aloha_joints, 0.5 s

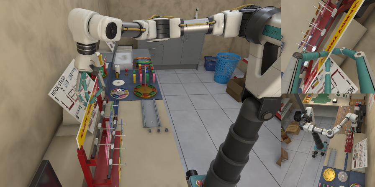R joints 83 13 -74 73 73 -98 57, 704 -8 377, 12 1 -99, 99 1 12, 10, tips 0 -5 198, 14 7 200, -13 6 199. Torso joints 522. Base. Camera 531 526 760, -5 -83 -55, -100 6 0
[1.445, 0.218, -1.286, 1.281, 1.270, -1.706, 0.995, 0.06, 0.000, -0.005, 0.198, 0.014, 0.007, 0.200, -0.013, 0.006, 0.199, 0.522, 0.000, 0.000, 0.000]

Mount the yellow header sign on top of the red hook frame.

[1.437, 0.222, -1.289, 1.283, 1.269, -1.703, 0.995, 0.06, 0.000, 0.005, 0.195, 0.013, 0.006, 0.198, -0.014, 0.007, 0.200, 0.522, 0.000, 0.000, 0.000]
